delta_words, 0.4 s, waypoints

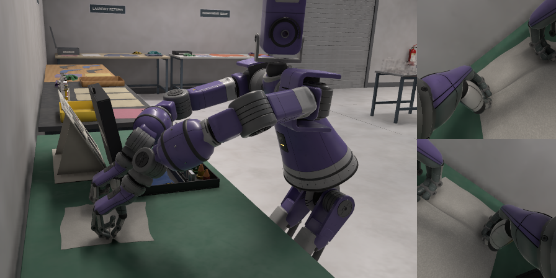R -293 543 1145, -1 100 0, -96 -1 -28, 0, tips 16 44 120, 22 56 123, 6 56 122, -10 40 62. L -244 542 981, -1 100 0, 96 1 28, 1, tips 16 -38 121, 23 -55 123, 6 -54 122, -10 -41 63. Base. Camera 556, 1 27 96, 100 -3 0

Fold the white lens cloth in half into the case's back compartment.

R down 1 tipaway 0t501509496i499494498m499495498r500500499 L left 1 tipaway 0 close 1t501488496i499508499m500508499r500499495 B500500500
